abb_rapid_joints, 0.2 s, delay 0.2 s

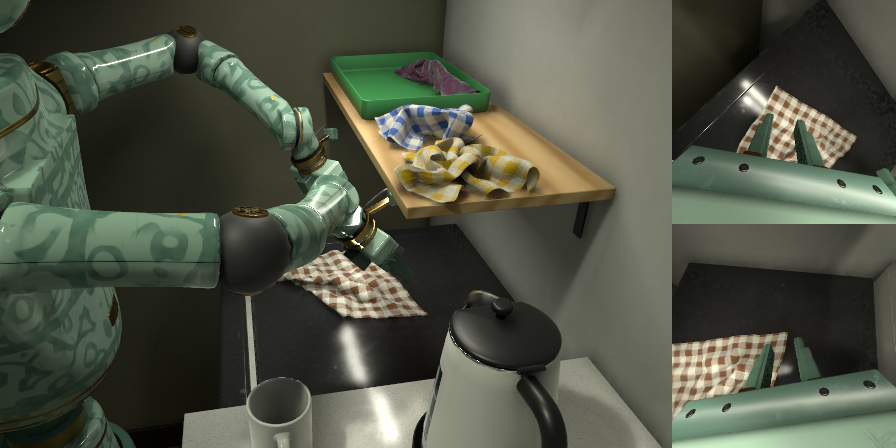R joints 86 5 -103 69 -151 66 46, 629 28 119, 62 12 -77, 30 -95 9, 29. L joints 104 44 -120 98 85 -65 -65, 567 264 132, 42 6 -91, 49 -86 17, 30. Torso joints 385. Base. Camera 348 -768 679, 18 86 -48, 98 -21 -1
T_ROB_R: MoveAbsJ [86.0,4.6,-102.7,69.1,-150.5,65.7,46.0], vmax, fine, tool0;
T_ROB_R: g_MoveTo 29.5;
T_ROB_L: MoveAbsJ [103.8,43.7,-119.9,97.9,84.6,-65.3,-65.4], vmax, fine, tool0;
T_ROB_L: g_MoveTo 29.7;
Set_torso [384.5];
Set_base [0.0,0.0,0.0];

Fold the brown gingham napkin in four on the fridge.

T_ROB_R: MoveAbsJ [86.2,2.5,-103.9,65.3,-150.3,62.5,54.3], vmax, fine, tool0;
T_ROB_L: MoveAbsJ [103.2,40.3,-120.3,92.4,82.8,-64.5,-80.4], vmax, fine, tool0;
Set_base [0.2,0.0,0.0];
